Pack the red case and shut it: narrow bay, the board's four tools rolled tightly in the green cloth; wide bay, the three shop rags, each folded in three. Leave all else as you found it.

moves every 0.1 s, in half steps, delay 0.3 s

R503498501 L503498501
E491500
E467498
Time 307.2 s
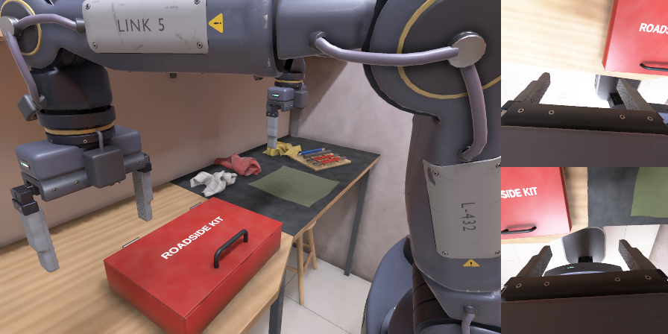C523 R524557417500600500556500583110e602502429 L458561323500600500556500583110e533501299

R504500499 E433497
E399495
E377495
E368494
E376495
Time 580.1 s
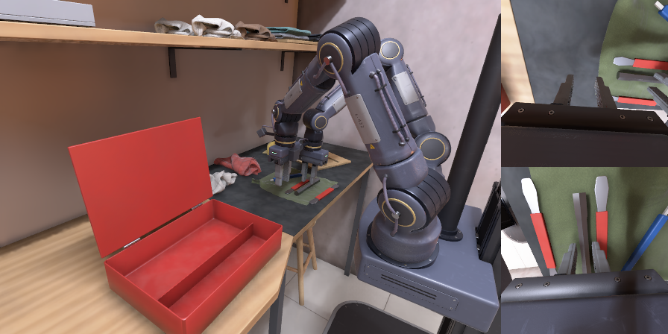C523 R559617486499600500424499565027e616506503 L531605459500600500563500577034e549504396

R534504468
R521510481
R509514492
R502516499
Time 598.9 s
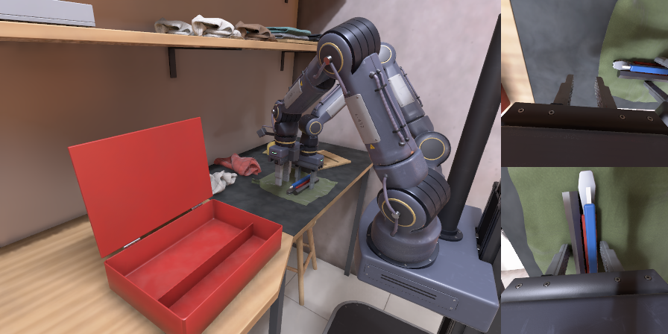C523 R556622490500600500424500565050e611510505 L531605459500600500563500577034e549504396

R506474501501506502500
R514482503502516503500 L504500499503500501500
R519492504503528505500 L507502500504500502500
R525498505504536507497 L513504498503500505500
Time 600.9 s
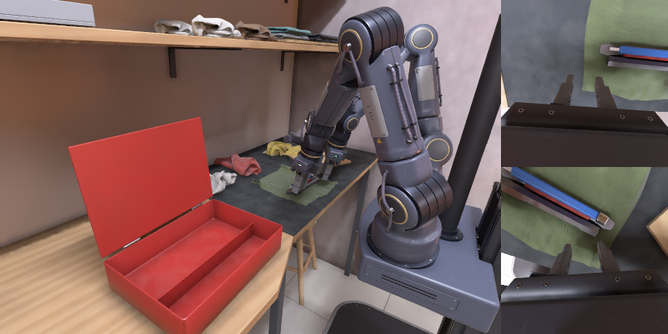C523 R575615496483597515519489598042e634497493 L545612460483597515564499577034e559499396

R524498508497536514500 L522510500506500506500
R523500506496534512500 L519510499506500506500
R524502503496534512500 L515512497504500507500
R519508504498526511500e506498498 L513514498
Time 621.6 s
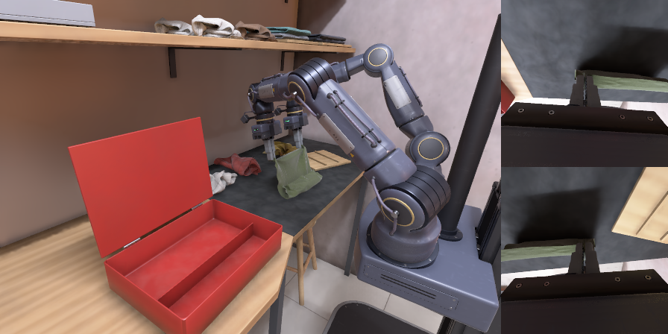C523 R554595522520597483565500576003e612510507 L523595485520597483565500576003e539522423

R506494494497500495500 L507492493498500497500
R509490489493500493500 L512486489494500492500
R511490491494500494500 L511486491
R508492494 L506490494
R507492496 L504492495
R504494495 L505494497
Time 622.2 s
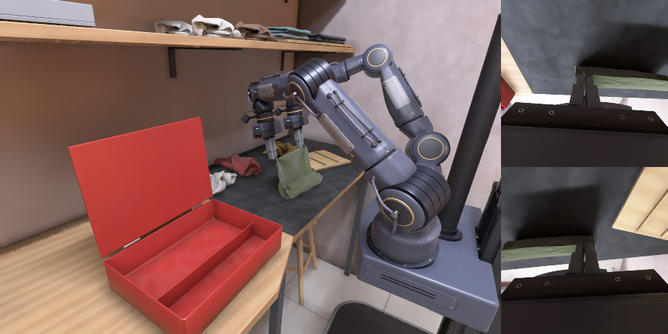C523 R555594521523595480565500576003e611511507 L525593484523595481565500576003e539522423

R502496496
L502496496
L501498497
hold
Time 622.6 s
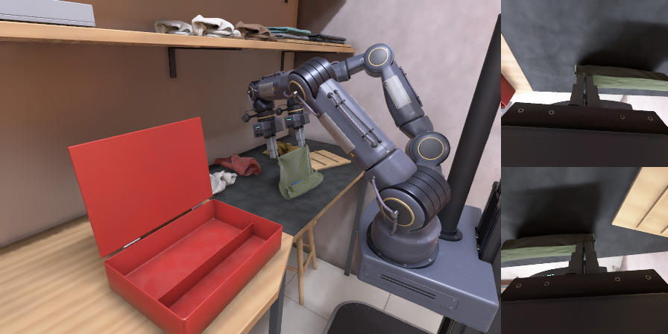C523 R556593520523595480565500576003e612510507 L525592484523595481565500576003e539522423

hold
hold
R515492487509500511500 L515494487507500510500
R529488475518500519500 L529488475516500520500
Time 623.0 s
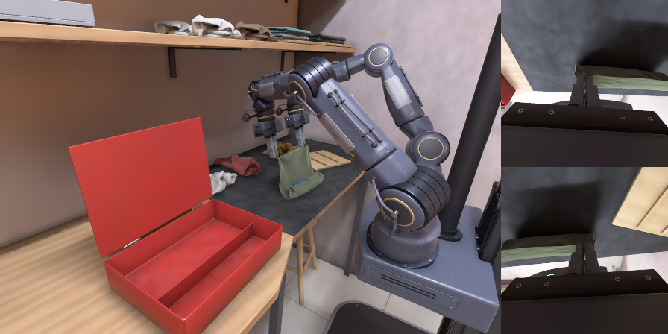C523 R556593520523595480565500576003e612510507 L525592483523595481565500576003e539522422

R540484466522500526500 L540482463522500526500
R540486466522500526500 L540486463522500526500
R538490467522500526500 L538492467521500524500
R540494463522500526500 L540494466522500526500
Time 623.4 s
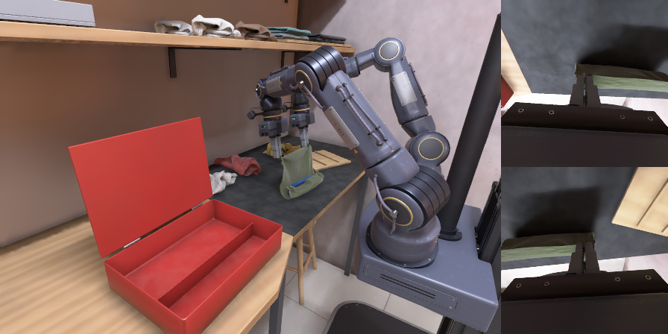C523 R560591517515598488565500576003e619506504 L529591480514598488565500576003e542516417

R542498462522500526500 L540496463522500526500
R543502464521500524500 L542502462522500526500
R541508465521500524500 L541510465522500526500
R540514466521500524500 L540516466521500524500
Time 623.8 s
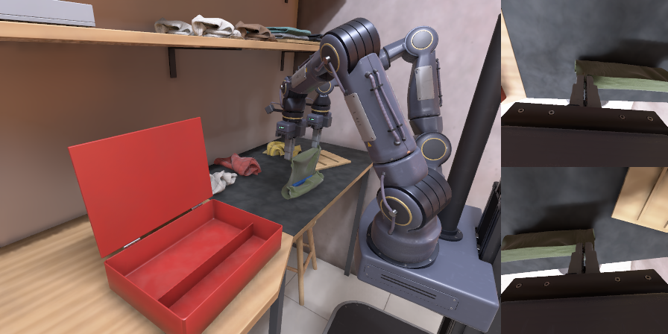C523 R568590510496600504565500576003e638498497 L537589473495600504565500576003e551503401

R538522467522500526500 L538522467521500524500
R535526469521500524500 L536524468520500523500
R523516480513500515500 L524516479513500515500
R509504492
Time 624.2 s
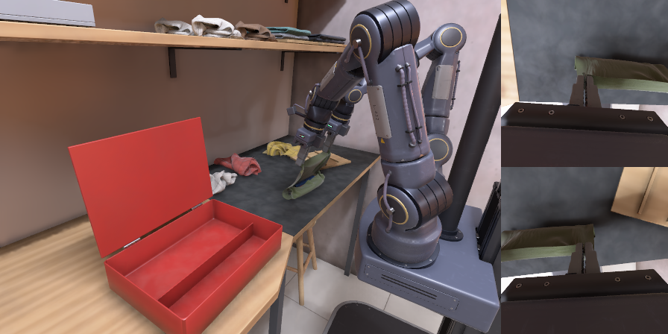C523 R577593503478596519565500576003e655496492 L546592466477595519565500576003e561497388

hold
hold
hold
R508510494504500507500 L509510492504500507500
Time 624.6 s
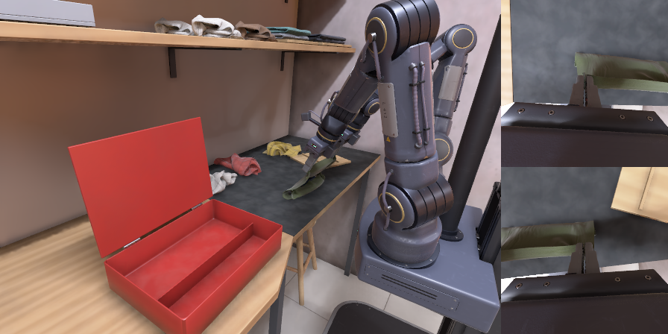C523 R580595500469591527565500576003e662496491 L549595463469591527565500576003e566495384

R515522487509500511500 L515522487511500512500
R519530482511500512500 L520530484511500512500
R516532484508500509500 L519532485507500507500
R515536487 L514536486
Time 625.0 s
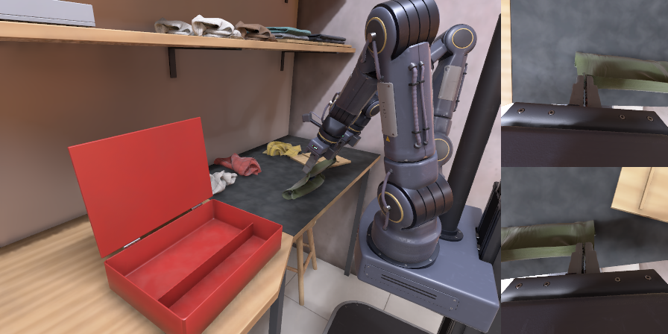C523 R581597499466590528565500576003e662496491 L550596462466590528565500576003e566495384

R514540488 L514540488
R511540491 L511540491
R509538492 L509538492
R507538493 L506538494
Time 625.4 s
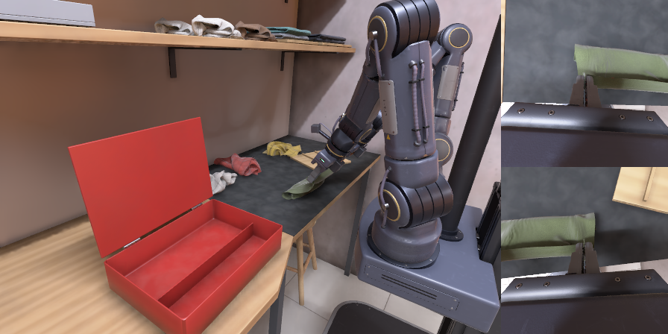C523 R584604496462587533565500576003e658496491 L554604459462587532564500576003e568495388

R503534498 L503536498
R501532502 L500532500
R498528501 L498528501
R498524501 L497524502
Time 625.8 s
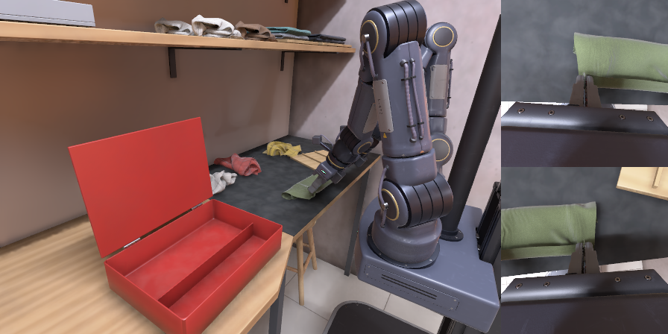C523 R586613495462587533565500576003e647495492 L555612458462587532564500576003e568496396

R497520502 L498520501
R498512501 L500512500
hold
L501498497501500502500
